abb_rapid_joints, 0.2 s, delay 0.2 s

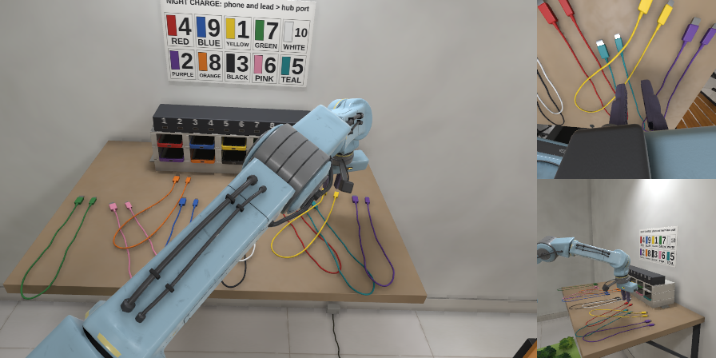R joints 22 65 26 44 -40 80 -68, 765 -143 99, 13 10 -99, 63 -77 0, 19. Torso joints 537. Camera 15 -242 609, 78 27 -56, 36 -93 5
MoveAbsJ [22.1,64.7,26.1,44.5,-40.4,80.2,-67.7], vmax, fine, tool0;
g_MoveTo 18.9;
Set_torso [536.9];

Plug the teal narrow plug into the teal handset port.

MoveAbsJ [31.1,66.1,38.0,59.4,-28.8,51.8,-63.1], vmax, fine, tool0;
